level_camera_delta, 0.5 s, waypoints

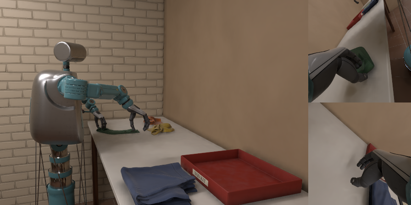R -80 336 1370, 0 100 0, 99 0 17, 42, tips 16 19 124, 21 75 125, 4 75 125. L -426 494 2027, 11 99 -8, -82 13 56, 30, tips 15 -24 125, 21 -69 125, 4 -69 125. Base. Camera 520, 0 14 99, 100 -1 0

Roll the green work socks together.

R500500500500500500501t500500500i500500499m500500500 L501506500500500500501t500500500i500500500m500499500 B500500500
